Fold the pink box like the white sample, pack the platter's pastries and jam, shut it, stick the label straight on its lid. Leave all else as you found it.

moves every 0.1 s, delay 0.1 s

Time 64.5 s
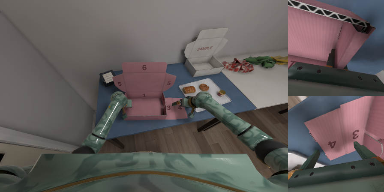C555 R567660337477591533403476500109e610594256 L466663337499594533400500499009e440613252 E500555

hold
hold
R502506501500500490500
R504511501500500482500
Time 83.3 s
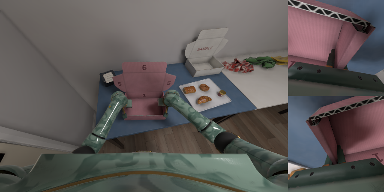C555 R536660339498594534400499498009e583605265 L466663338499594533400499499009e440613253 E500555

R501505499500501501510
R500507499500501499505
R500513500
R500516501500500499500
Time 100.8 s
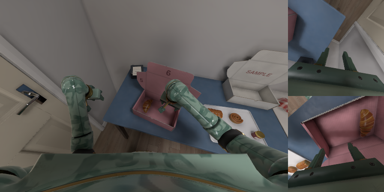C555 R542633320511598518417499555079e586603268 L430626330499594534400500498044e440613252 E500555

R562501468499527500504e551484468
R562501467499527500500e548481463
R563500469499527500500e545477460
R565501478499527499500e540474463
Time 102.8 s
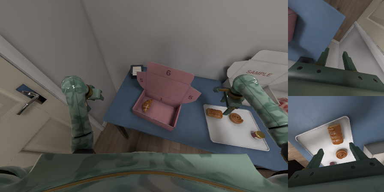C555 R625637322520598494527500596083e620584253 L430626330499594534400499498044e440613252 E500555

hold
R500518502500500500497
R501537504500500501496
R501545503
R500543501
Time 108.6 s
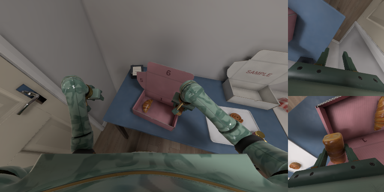C555 R551633321510598518412500547052e596600264 L430626330499594534400499498044e440613252 E500555

R445499531
R449499528
R468499517
R488499505
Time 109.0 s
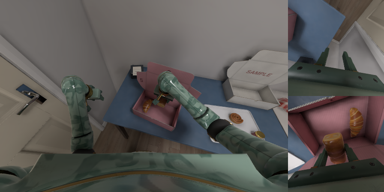C555 R528633334509598518410501544052e575600278 L430626330499594534400499498044e440613252 E500555

hold
hold
hold
hold
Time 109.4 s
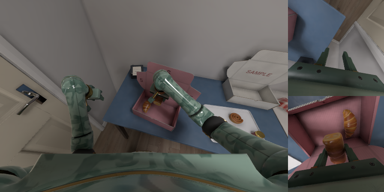C555 R525633336509598519410500544052e572599280 L430626330499594534400499498044e440613252 E500555

hold
hold
R500500499
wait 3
R500522500
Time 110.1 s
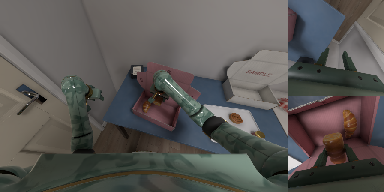C555 R525633336509598518410500544052e572599279 L430626330499594534400499498044e440613252 E500555

R500545500
R500555500
R500552500
R500540499
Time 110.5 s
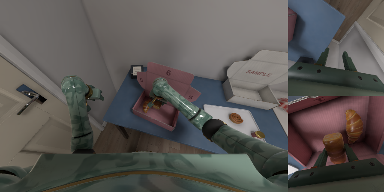C555 R525648336509598518410500544052e572601277 L430626330499594534400499498044e440613252 E500555

R500526499
R500514499
R500508499
R500504500
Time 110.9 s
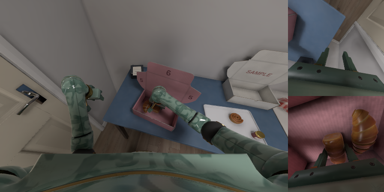C555 R525661336509598518410500544052e571602275 L430626330499594534400499498044e440613252 E500555

hold
hold
hold
R500499499500500500511
hold
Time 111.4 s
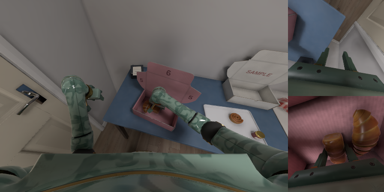C555 R525662336509598518410500544051e571603275 L430626330499594534400499498044e440613252 E500555

R500500500
hold
R500485500
R500460499e506496504
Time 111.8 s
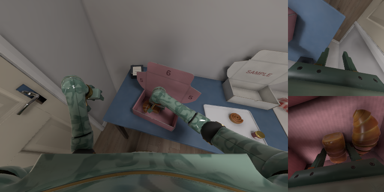C555 R525662336509598518410500544063e571603275 L430626330499594534400499498044e440613252 E500555

R503442498
R507438496
R520450488
R539470478
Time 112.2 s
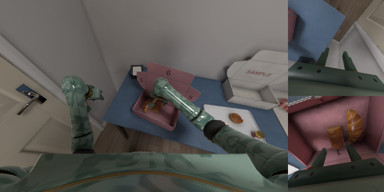C555 R526641335508598519410499544063e574601276 L430626330499594534400500498044e440613252 E500555

R552488471500500499510
R556497468
R556500467499502500510
R557501467499505500500
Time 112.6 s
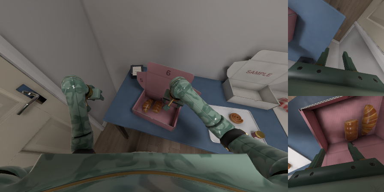C555 R545633324509598520410499543073e590602266 L430626330499594534400500498044e440613252 E500555

R557501467499507499510
R558501467499509499500
R559501471499509500511
R561501479500509500500e538467459
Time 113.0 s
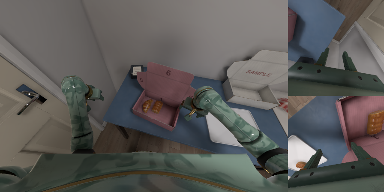C555 R570633310510598518414499552093e612594249 L430626330499594534400500498044e440613252 E500555

R563501489500509499500e530468466
R564502499499509499500e523471477
R564503506500509500500e517475485
R564503509500509500500e511482489
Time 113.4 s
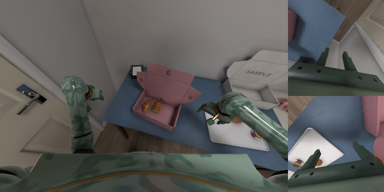C555 R596634306512598516422500563104e626581234 L430626330499594534400500498044e440613252 E500555

R564502508500509499500e507488493
R564502507500509499500e505491497
R563503508500509499500e503495502
R563503508500509499500e501498507
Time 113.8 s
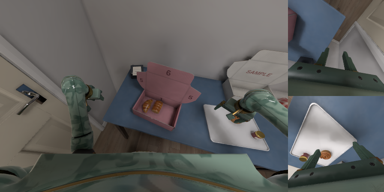C555 R624635309514598514431499572104e630575231 L430626330499594534400500498044e440613252 E500555

R564503508500509500500e500500512
R563503508500509500500e499502518
R548502506500507499500
R523501503500504499500
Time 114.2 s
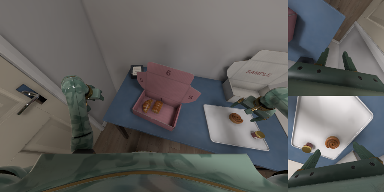C555 R651636313516598512441499581104e630574236 L430626330499594534400499498044e440613252 E500555

hold
hold
hold
hold
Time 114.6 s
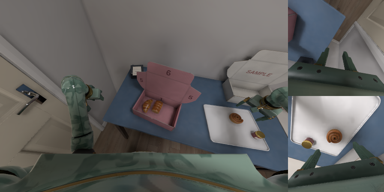C555 R658636314517598512444499583104e630574238 L430626330499594534400499498044e440613252 E500555

R502518499
R505536499
R504545499
R501544500
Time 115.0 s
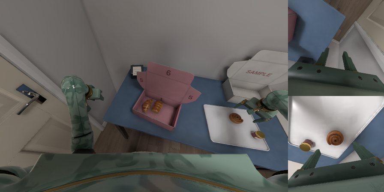C555 R659644314517598512444500583104e627578240 L430626330499594534400499498044e440613252 E500555

R499536500
R499526500
R500516500500500499500
R500510499
